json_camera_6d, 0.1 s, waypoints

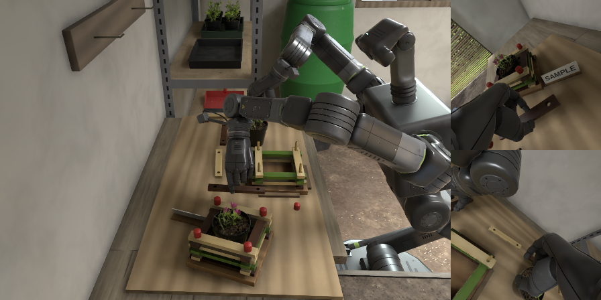R 110 -115 1183, 2 85 53, -100 0 4, 21, tips 15 22 124, 15 72 126, 6 43 74, -10 40 66, -21 39 60. L 21 101 1028, 2 84 53, 5 -53 84, 7, tips 15 -32 124, 16 -63 125, 7 -45 63, -10 -43 56, -22 -42 51. Base. Camera 709, -2 -85 -53
{"right": {"position": [0.110, -0.115, 1.183], "rotation": [-0.035, 0.533, -0.846, -0.999, 0.002, 0.043], "gripper": 0.021, "thumb": [0.015, 0.022, 0.124], "index": [0.015, 0.072, 0.126], "middle": [0.006, 0.043, 0.074], "ring": [-0.010, 0.040, 0.066], "little": [-0.021, 0.039, 0.060]}, "left": {"position": [0.021, 0.101, 1.028], "rotation": [-0.998, -0.014, 0.055, 0.054, -0.535, 0.843], "gripper": 0.007, "thumb": [0.015, -0.032, 0.124], "index": [0.016, -0.063, 0.125], "middle": [0.007, -0.045, 0.063], "ring": [-0.010, -0.043, 0.056], "little": [-0.022, -0.042, 0.051]}, "base": [0.000, 0.000, 0.000]}

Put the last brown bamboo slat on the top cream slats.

{"right": {"position": [0.074, -0.137, 1.220], "rotation": [-0.019, 0.534, -0.845, -0.999, 0.011, 0.030], "gripper": 0.021, "thumb": [0.015, 0.022, 0.124], "index": [0.015, 0.072, 0.126], "middle": [0.006, 0.043, 0.074], "ring": [-0.010, 0.040, 0.066], "little": [-0.022, 0.040, 0.059]}, "left": {"position": [0.049, 0.064, 1.021], "rotation": [-0.998, -0.015, 0.060, 0.059, -0.533, 0.844], "gripper": 0.000, "thumb": [0.017, -0.048, 0.119], "index": [0.018, -0.049, 0.120], "middle": [0.007, -0.044, 0.063], "ring": [-0.010, -0.044, 0.055], "little": [-0.022, -0.042, 0.050]}, "base": [0.000, 0.000, 0.000]}
